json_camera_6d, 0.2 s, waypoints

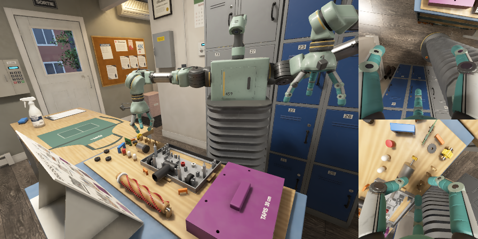R -190 46 865, 7 94 34, 60 -31 74, 48, tips 0 -32 147, 28 16 147, -27 16 146. L 460 -77 579, 7 94 34, -100 6 6, 142, tips 0 82 147, 71 -41 147, -71 -41 147. Base. Camera 445, -7 -94 -34
{"right": {"position": [-0.190, 0.046, 0.865], "rotation": [-0.798, -0.149, 0.585, 0.599, -0.314, 0.737], "gripper": 0.048, "thumb": [0.000, -0.032, 0.147], "index": [0.028, 0.016, 0.147], "middle": [-0.027, 0.016, 0.146]}, "left": {"position": [0.460, -0.077, 0.579], "rotation": [-0.035, 0.340, -0.940, -0.997, 0.058, 0.059], "gripper": 0.142, "thumb": [0.000, 0.082, 0.147], "index": [0.071, -0.041, 0.147], "middle": [-0.071, -0.041, 0.147]}, "base": [0.000, 0.000, 0.000]}

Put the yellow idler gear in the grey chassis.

{"right": {"position": [-0.228, 0.032, 0.929], "rotation": [-0.939, -0.050, 0.339, 0.335, -0.344, 0.877], "gripper": 0.048, "thumb": [0.000, -0.032, 0.147], "index": [0.027, 0.016, 0.147], "middle": [-0.027, 0.016, 0.146]}, "left": {"position": [0.460, -0.077, 0.579], "rotation": [-0.035, 0.340, -0.940, -0.997, 0.058, 0.059], "gripper": 0.142, "thumb": [0.000, 0.082, 0.147], "index": [0.071, -0.041, 0.147], "middle": [-0.071, -0.041, 0.147]}, "base": [0.000, 0.000, 0.000]}
